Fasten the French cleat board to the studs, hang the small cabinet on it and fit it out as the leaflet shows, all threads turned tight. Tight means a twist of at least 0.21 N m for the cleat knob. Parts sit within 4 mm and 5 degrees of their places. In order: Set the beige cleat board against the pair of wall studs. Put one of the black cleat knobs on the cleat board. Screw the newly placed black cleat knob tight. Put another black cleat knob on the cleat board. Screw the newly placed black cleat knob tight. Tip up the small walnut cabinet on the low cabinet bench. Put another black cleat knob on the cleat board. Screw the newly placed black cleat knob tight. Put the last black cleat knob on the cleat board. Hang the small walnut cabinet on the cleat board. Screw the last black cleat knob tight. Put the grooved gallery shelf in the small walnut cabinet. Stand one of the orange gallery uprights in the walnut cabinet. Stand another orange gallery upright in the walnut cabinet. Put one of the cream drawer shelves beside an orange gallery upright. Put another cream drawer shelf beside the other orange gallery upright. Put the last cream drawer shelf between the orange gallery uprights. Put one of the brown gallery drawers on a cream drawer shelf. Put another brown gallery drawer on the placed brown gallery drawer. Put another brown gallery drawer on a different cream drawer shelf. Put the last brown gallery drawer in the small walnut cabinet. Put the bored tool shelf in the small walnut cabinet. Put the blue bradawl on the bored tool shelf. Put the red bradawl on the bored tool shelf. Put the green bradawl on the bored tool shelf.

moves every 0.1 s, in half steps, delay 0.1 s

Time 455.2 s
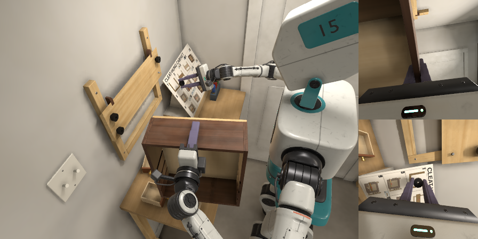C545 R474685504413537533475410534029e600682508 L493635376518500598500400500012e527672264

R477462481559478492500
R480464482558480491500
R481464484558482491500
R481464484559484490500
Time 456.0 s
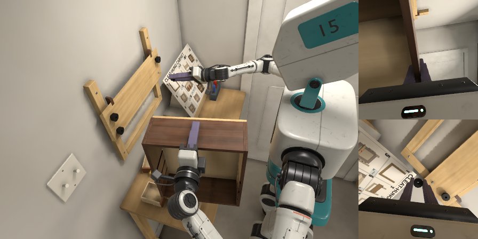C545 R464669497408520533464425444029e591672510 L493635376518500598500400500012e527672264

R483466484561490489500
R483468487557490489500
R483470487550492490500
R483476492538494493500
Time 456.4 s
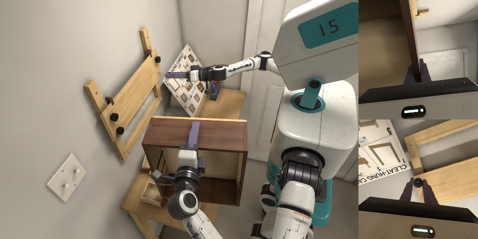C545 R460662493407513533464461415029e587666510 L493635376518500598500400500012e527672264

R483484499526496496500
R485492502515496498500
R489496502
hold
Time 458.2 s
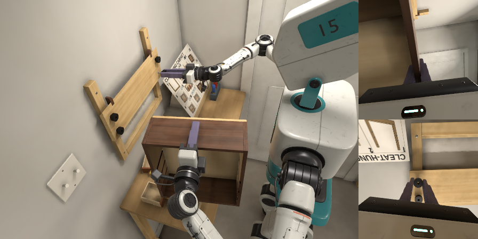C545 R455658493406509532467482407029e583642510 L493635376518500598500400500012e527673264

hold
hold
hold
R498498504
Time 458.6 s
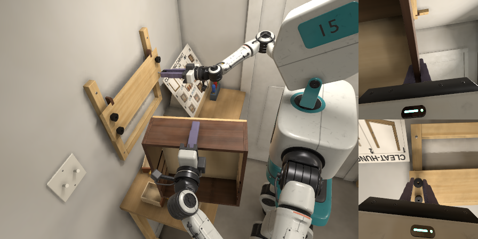C545 R455659493406510532467482407029e583639509 L493635376518500598500400500012e527672264

R494498506
R493498504
R492498502
R492498502
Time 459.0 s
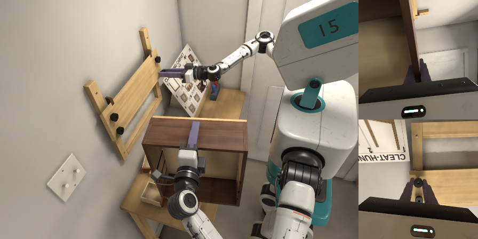C545 R454658494406510532467482407029e582639509 L493635376518500598500400500012e527672264

R493498504
R495498503
R495498503
hold
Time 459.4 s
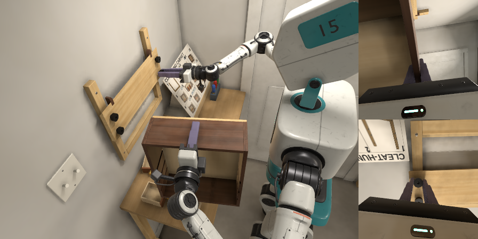C545 R452658494406510532467482407029e581639508 L493635376518500598500400500012e527672264

hold
hold
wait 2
R499498503458500516500
R499498503414500531500
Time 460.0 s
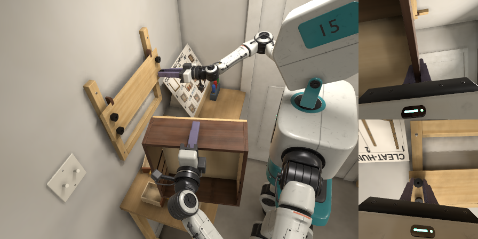C545 R452658494406510532467482407029e581640508 L493635376518500598500400500012e527672264

R499500503398500536500e513558511
R499500503396500537500
R499500503396500537500
R499500503396500537500
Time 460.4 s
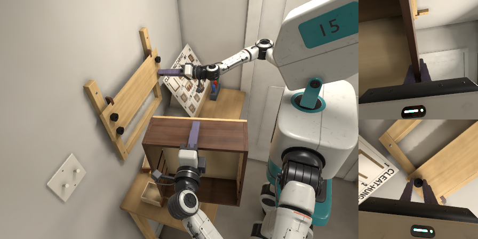C545 R452658494404506526479421443029e584652510 L493635376518500598500400501012e527672264

R499500503396500537500e505570492
R499500503396500537500
R499500503395500538500
R499500503395500538500e492578472
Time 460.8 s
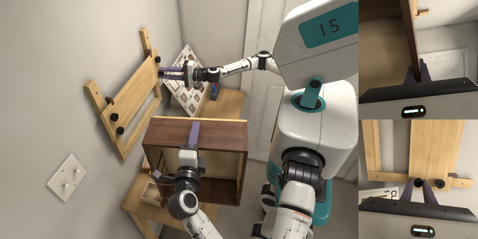C545 R452658494403498524506401515029e585668509 L493635376518500598500400501012e527672264

R498502501396500537500
R498502501396500537500
R498502501396500537500
R498502501396500537500e480574440
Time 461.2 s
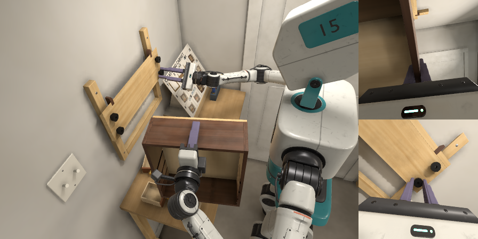C545 R452658494405491529529445578029e583685501 L493635376518500598500400501012e527672264

R498502501395498538500
R498502501395498538500
R498502501396500537500e470558415
R497502499396500537500
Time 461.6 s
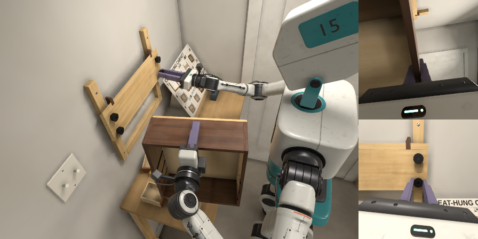C545 R452658494408489537533524591029e578701486 L493635376518500598500400500012e527672264

R497502499396498537500e465538407
R497502499395498538500
R497502499395500538500e462516403
R497500499396500537500
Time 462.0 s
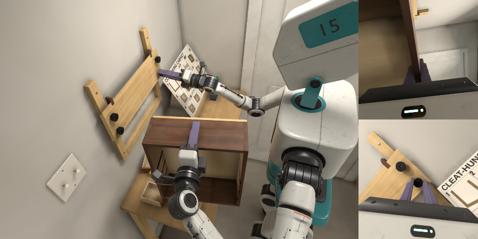C545 R452658494410495543516588545029e571709466 L493635376518500598500400500012e527673264

R497500499397498539500
R497500499397500539500e467490426
R497500499395500538500e479488473
R497500499396498540500e486488492
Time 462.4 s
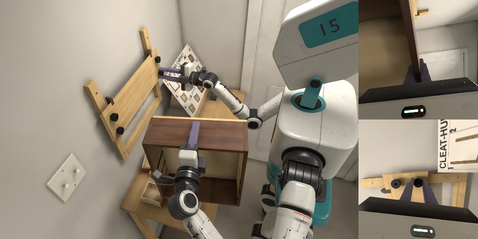C545 R452658494410503544489595471029e563709447 L493635376518500598500400500012e527673264

R497500499397500539500e486488488
R497500499402500536500e481486472
R497500499439500523500
R497500499477500509500
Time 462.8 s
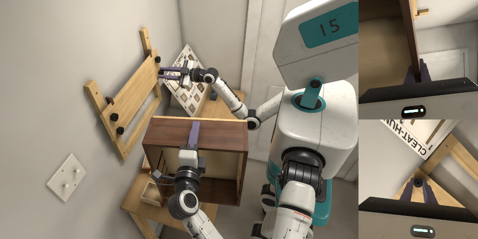C545 R452658494408509538469544415029e560706444 L493635376518500598500400500012e527673264

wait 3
R497500499500500500515
R497500499500500500513
hold
hold
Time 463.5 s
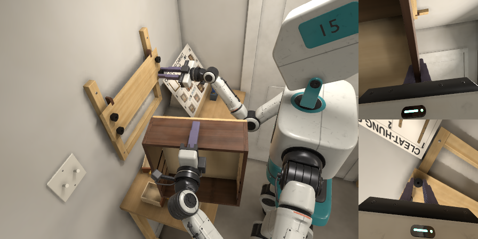C545 R452658494408510538468534412029e559706442 L493635376518500598500400500012e527672264

hold
R503496501
R505496501522500494500
R503496501563498480500
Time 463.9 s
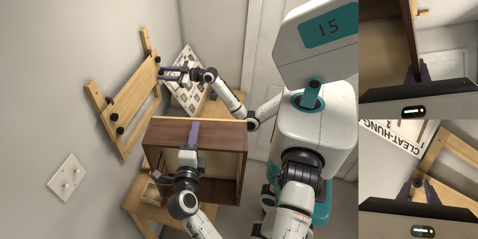C545 R451659494408510537468534412042e559706442 L493635376518500598500400500012e527672264

R501500502593498469500e536518579
R503500501601496467500
R503500501601494467500e542504596
R502500499601494467500
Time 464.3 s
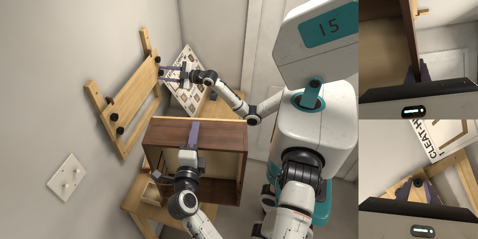C545 R451658494409504541481583448042e565709456 L493635376518501598500400501012e527672264

R503500501600496465500e537478599
R502498499599496463500
R503498501600494460500
R503498501600494460500e530444592
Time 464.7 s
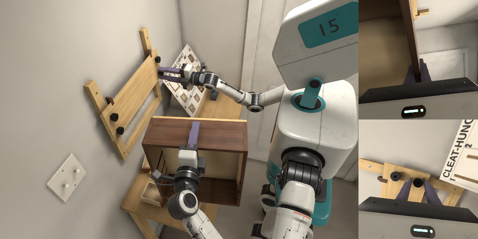C545 R451658494408498539507597521042e573705477 L493635376518501598500400501012e527672264

R503498501598496461500
R503500501597496460500
R502498499599498459500e515428563
R503498501600498460500
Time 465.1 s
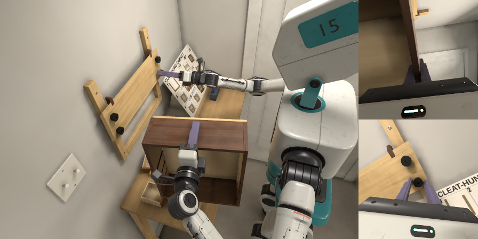C545 R451659494406499535530550581042e578693494 L493635376518500598500400500012e527672264

R503498501599500463500
R502498499599500463500e505438532
R502498499601500462500
R503498501601500462500
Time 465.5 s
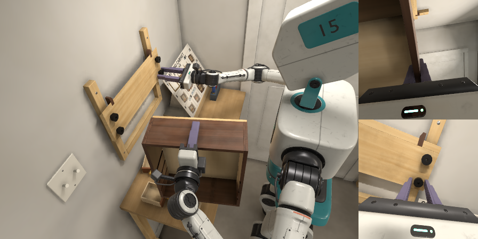C545 R451659494406499535534482592042e580678503 L493635376518500598500400500012e527672264

R503500501599500463500e503440520
R502498499599500463500
R503498501601500462500
R502500499601500462500
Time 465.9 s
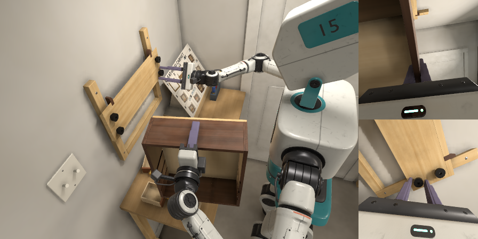C545 R452658494406499535516411542042e581666507 L493635376518500598500400500012e527672264

R501498502599500463500e500444507
R501498502599500463500
R503498501601500462500
R502500499601500462500e496442498
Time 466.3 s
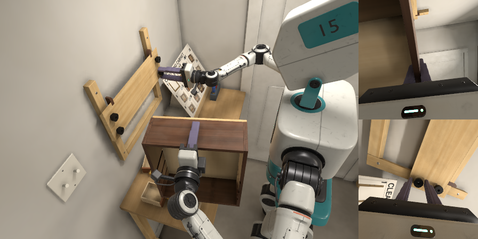C545 R451658495406500534489406468042e580654509 L493635376518500598500400500012e527673264

R502498499599500463500
R502498499599500463500
R502498499601500462500
R502498499601500462500e488440484
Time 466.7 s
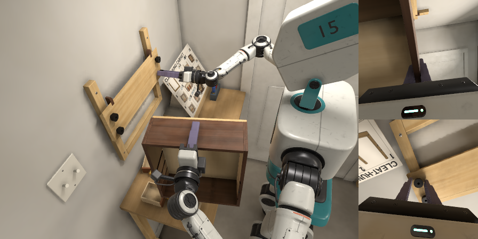C545 R451658494406500534470450418042e579643508 L493635376518500598500400500012e527673264

R502498499601500462500
R503498501602500464500
R503500501599500463500e494468487
R503498501599500463500e497490495
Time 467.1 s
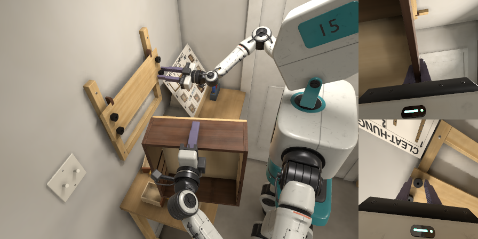C545 R452659494406499534468540414042e577630504 L493635376518500598500400500012e527673264

R503500501601500462500e500502500
R503500501601500462500e500502500
R502500499578500471493
R502498499538500486500
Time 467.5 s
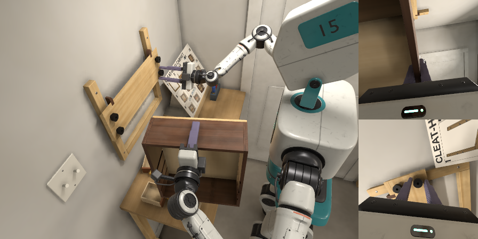C545 R452659494406500534488594467042e577629503 L493635376518500598500400501012e527673264

hold
Re499508503
R501498502498500501493
hold
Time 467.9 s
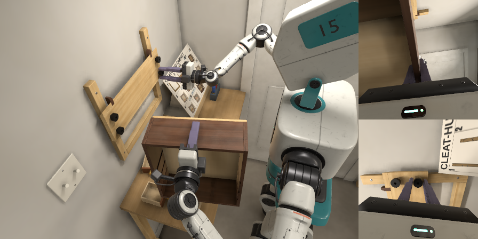C545 R452658494406500534494598484035e576628503 L493635376518500598500400500012e527672264

R503500501500500500493
hold
R503500501477500509493
R501500502436500525500
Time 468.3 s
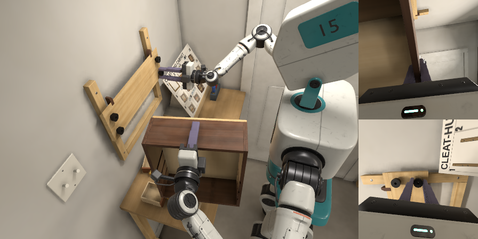C545 R452658494406500534493598482031e576628503 L493635376518500598500400500012e527673264

R501500502409500534500
R501500502399500538500
R503500501397500539500e508554514
R501500502399500538500
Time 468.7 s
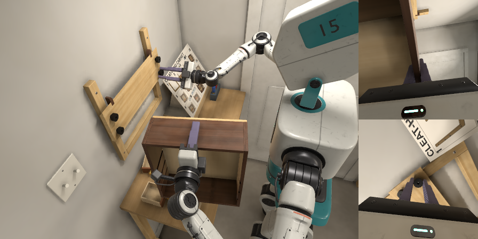C545 R451658494406500534473561426031e578639507 L493635376518500598500400501012e527672264

R500500500398500536500
R500502500396500537500
R500502500397500539500
R500502500399500538500e504552500
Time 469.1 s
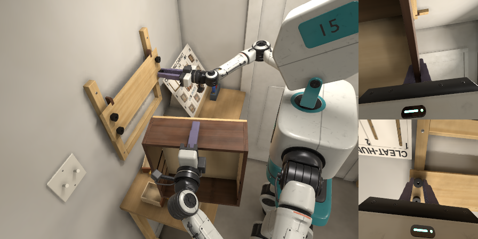C545 R451658494406500534466484407031e580651508 L493635376518500598500400501012e527672264

R500502500398500536500
R500502500398500536500
R500502500399500538500
R500502500398500536500e501550490
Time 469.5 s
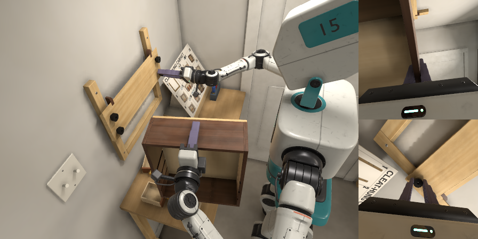C545 R451658494406500534481417447031e581662508 L493635376518500598500400500012e527672264

R500500500398500536500
R500500500399500538500
R500500500399498538500
R500500500400498535500e496556474
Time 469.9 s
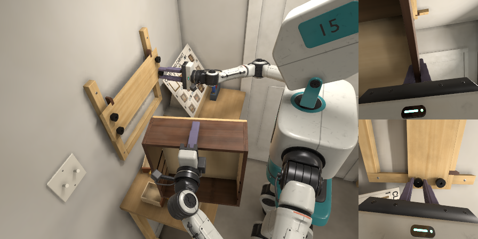C545 R451658494406500534508402520031e580674505 L493635376518500598500400501012e527672264

R500500500400500535500
R500500500398500536500e492558463
R500500500398500536500
R500500500398500536500
